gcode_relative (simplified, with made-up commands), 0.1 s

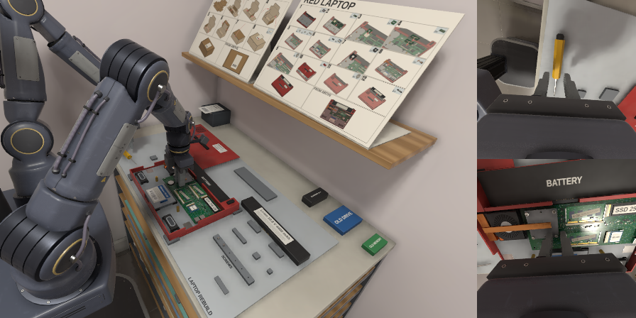R 425 24 44, 0 0 -100, 1 -100 0, 15. L 327 298 55, 0 0 -100, 99 14 0, 29. Base. Camera 134 -632 620, 53 64 -55, 81 -58 10

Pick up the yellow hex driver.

T1 G91 G1 X0.1 Y0.0 Z4.7 A0.0 B0.0 C0.0 S20.2
T2 G91 G1 X0.1 Y-0.3 Z-3.3
